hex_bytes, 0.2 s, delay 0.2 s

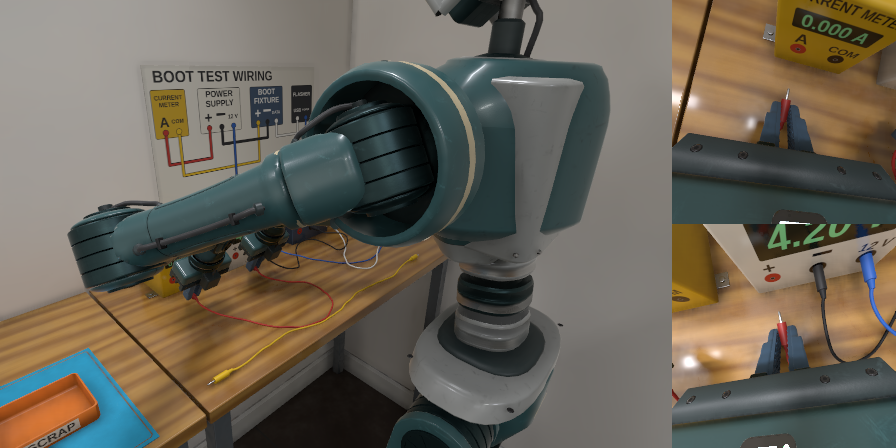R -192 496 900, -38 86 36, 65 -3 76, 11. L -302 495 763, -40 85 34, 65 0 76, 10. Base. Camera 1359, 1 39 92, 100 -4 0

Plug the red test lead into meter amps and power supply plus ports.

8B68078447EB72C805FFF8E08048637FA72E812FFF800800800
